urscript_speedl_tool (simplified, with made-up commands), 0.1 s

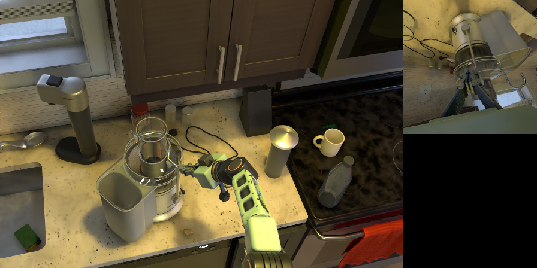R 6 1240 782, -55 70 46, -65 -1 -76, 0. Base. Camera 1553, 4 80 60, 100 -5 0

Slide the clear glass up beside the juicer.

speedl(in_tool([0.130, -0.104, -0.093, 0.00, 0.00, 0.00]), a=5)
rq_move(254)
set_base([0.000, 0.000, 0.00])
